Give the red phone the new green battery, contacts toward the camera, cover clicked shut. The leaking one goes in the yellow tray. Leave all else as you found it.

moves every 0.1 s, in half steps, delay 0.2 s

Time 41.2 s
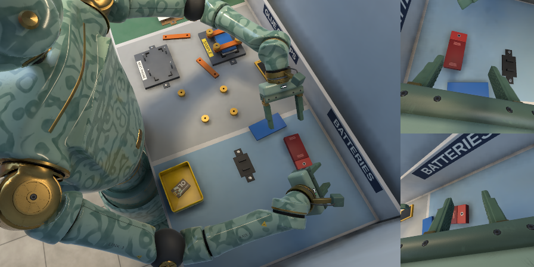C566 R569707306560556557539541418050e466680256 L547701342519570432404500473080e482665428

hold
hold
hold
hold
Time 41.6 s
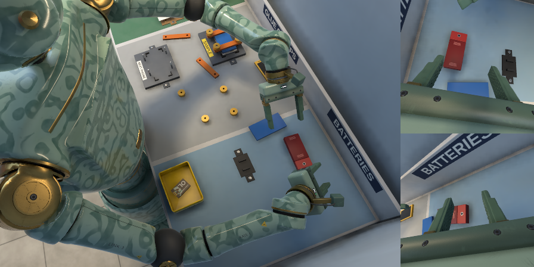C566 R569707306560556557539541418050e466680256 L547701342519570432404500473080e482665428

hold
hold
hold
hold
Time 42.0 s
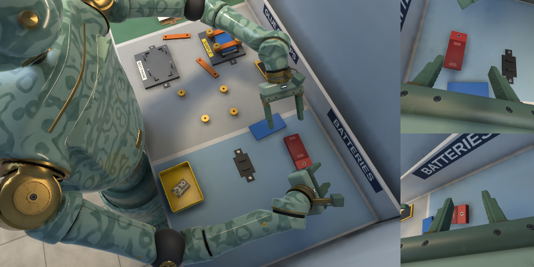C566 R569707306560556557539541418050e466680256 L547701342519570432404500473080e482665428

done
